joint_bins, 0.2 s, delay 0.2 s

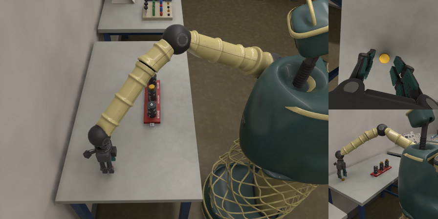R joints 119 -10 42 72 -37 -58 47, 800 214 60, 0 1 -100, 10 -100 -1, 50. Torso joints 613. Base. Camera 509 769 1153, 5 -64 -77, -100 -8 1

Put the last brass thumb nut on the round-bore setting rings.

124 127 125 129 127 133 128 115 128 128 128 128
